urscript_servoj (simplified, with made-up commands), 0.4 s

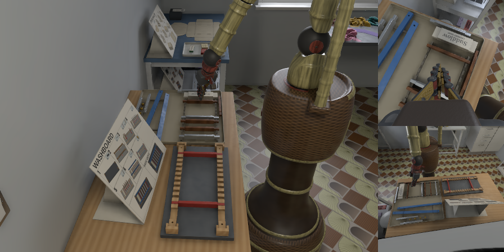R joints -10 -4 73 86 -59 24 114, 519 -14 108, 26 -31 -92, -77 -64 0, 0. Torso joints 322. Base. Camera 154 1376 950, 24 -77 -59, -96 -29 -1
servoj([-0.1668, -0.0728, 1.2673, 1.5062, -1.0362, 0.4144, 1.9972])
rq_move(255)
set_torso([0.322])
set_base([0.000, 0.000, 0.0000])

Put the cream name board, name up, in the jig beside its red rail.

servoj([-0.0036, -0.0010, 1.3518, 1.2856, -1.1133, 0.5899, 2.1920])
rq_move(254)
set_base([0.000, 0.000, -0.0001])
